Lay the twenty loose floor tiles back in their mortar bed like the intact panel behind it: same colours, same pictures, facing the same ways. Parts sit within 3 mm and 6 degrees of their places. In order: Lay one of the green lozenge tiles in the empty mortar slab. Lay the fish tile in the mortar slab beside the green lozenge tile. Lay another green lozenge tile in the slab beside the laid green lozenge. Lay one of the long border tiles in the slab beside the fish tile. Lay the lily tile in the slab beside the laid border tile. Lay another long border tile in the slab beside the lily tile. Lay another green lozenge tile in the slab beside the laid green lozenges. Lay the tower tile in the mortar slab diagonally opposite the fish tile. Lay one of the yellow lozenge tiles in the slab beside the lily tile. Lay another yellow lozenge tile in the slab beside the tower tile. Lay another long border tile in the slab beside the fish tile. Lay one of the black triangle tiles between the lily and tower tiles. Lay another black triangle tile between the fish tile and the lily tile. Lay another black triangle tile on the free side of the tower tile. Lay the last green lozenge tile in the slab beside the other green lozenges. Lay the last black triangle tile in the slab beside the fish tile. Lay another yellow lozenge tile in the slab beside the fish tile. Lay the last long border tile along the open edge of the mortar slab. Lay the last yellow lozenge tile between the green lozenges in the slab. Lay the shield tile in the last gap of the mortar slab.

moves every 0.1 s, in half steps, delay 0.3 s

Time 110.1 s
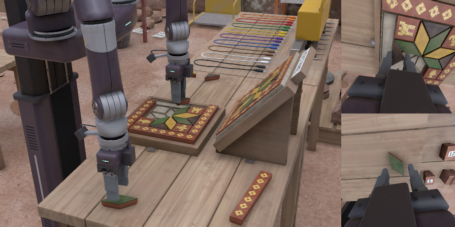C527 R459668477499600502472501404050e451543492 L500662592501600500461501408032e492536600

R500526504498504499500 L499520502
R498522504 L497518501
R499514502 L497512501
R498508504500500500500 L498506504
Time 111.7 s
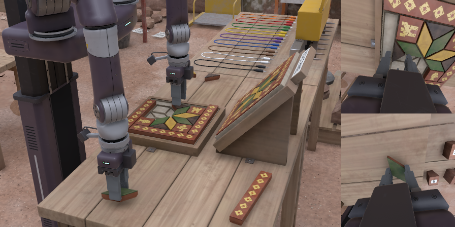C527 R460670480500600500467500406033e452546492 L501664593501600500463501407038e493538600

R523480613502526501500 L534502585500478500500
R526486621502528501500 L536502592500476500500
R527490628503530499500 L536504597500474500500
R526496632503530499500 L538506598501474498500
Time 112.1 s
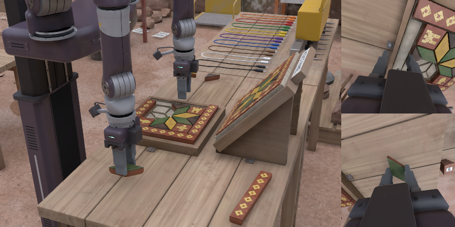C527 R464664498500600500455500411033e459537501 L506664607500600500474500403049e497538610

R526498632503530499500 L540506598503474499500
R527500630503530499500 L540504598503476499500
R524502631503530499500 L540504598503474499500
R526502632503530499500 L540504598503474499500
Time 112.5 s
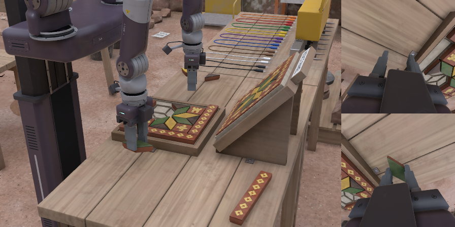C527 R469662523499600500437499422033e472535518 L514666626500600499492499400049e505539627

R524502631503530499500 L540504598503474499500
R525502629502530501500 L540504597503474499500
R525502629502530501500 L540502597502474501500
R524502620503528499500 L538500591500476500500
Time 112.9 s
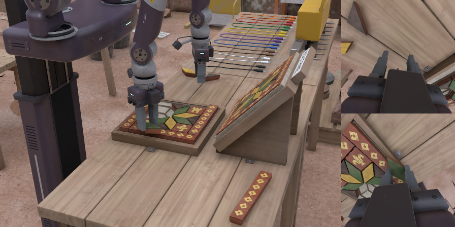C527 R475662550499600499422499438033e483536545 L522667647500600500510500400049e511540644

R521502606503524499500 L536500582501478498500
R517500580503518499500 L529498562503484499500
R509500551502512501500 L518496540503490499500
R505500524 L508496518
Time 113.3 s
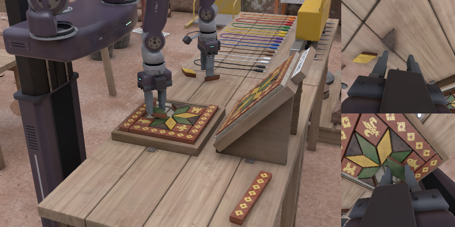C527 R480663575499600499411499455033e483536573 L529668666500600499527499404049e520541662

R501500507
R500498500501502498500e510500506 Le500502500
Re508500506
L498498499500498500500
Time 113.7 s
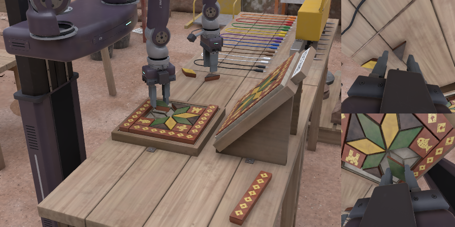C527 R483663584498600500408499462033e481536583 L532668673500600501533500406049e522541669

hold
hold
hold
hold
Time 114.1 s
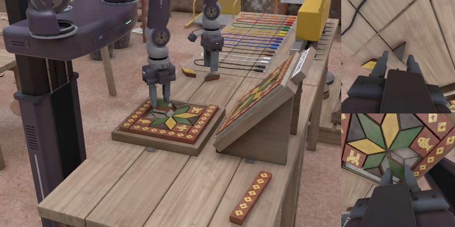C527 R483663585499600500407499462033e482536584 L533668674500600501534500406049e523541670

R497498497 L495496496
R495498496
hold
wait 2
R500506500 L497508501
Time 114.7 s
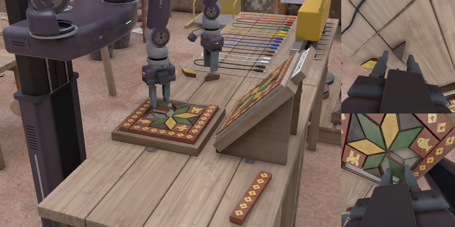C527 R483663584499600500407499462033e482536584 L533668673500600501534500406049e523541669

R502516501 L496520500
R500526500 L496526500500498500500
R497530501 L497524501
R497526501 L497520501
R496518498 L496514498
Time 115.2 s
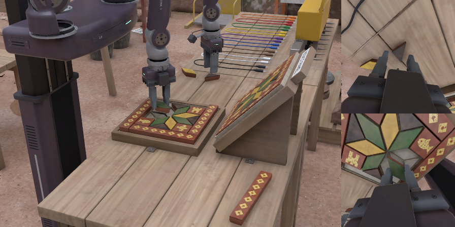C527 R483665584499600500407499462033e483538584 L533670673500600500534500406049e523543670

R496508498 L496506498
R496502498501500498510 L496502498500498500460
R498500499500500500506 L498500499500498500460
L496498498500500500460
